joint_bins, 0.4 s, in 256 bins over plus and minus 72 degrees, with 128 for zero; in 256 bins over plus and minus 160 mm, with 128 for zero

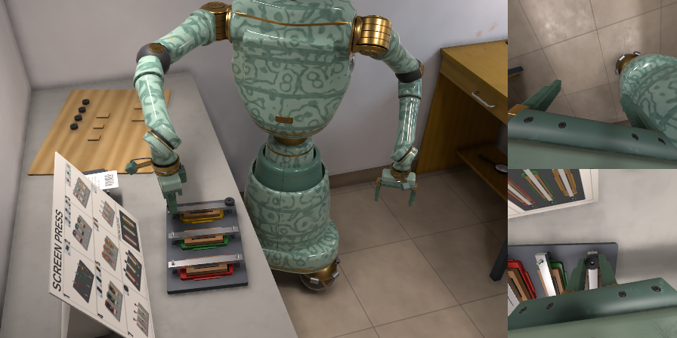R joints 102 21 -112 54 131 -88 113, 641 -208 860, -1 1 -100, -84 -55 0, 24. L joints -41 27 5 97 43 -55 13, 83 406 527, 1 0 -100, 0 -100 0, 110. Torso joints 266. Base. Camera 1544 232 1744, -77 -18 -61, -23 97 0

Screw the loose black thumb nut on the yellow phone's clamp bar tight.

132 126 118 128 135 133 173 89 128 128 128 128 128 128 128 255 128 128 128 128
